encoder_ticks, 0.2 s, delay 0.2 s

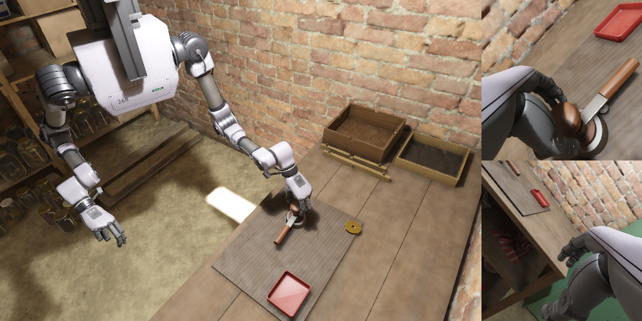R joints -45 18 133 22 -33 -27, 292 -278 141, 35 -6 -93, 82 51 28, 68, tips 15 5 125, 24 89 126, 5 88 125, -11 40 66, -27 37 60. L joints 4 12 95 6 -62 8, 504 356 97, -1 1 -100, -99 -12 1, 56, tips 15 -11 125, 24 -82 126, 5 -82 125, -11 -40 66, -27 -37 59. Torso joints 785. Base. Camera 1040 -136 982, -67 34 -66, 51 86 -8
1538,2258,3561,2300,1677,1738,68,15,5,125,24,89,126,5,88,125,-11,40,66,-27,37,60,2088,2181,3124,2116,1342,2143,56,15,-11,125,24,-82,126,5,-82,125,-11,-40,66,-27,-37,59,785,0,0,2048

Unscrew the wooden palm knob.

1539,2257,3561,2298,1676,1738,68,15,5,125,24,89,126,5,88,125,-11,40,66,-27,38,60,2176,2325,3030,2633,1218,1493,55,15,-11,125,24,-82,126,5,-81,125,-11,-40,66,-27,-37,60,785,0,0,2048
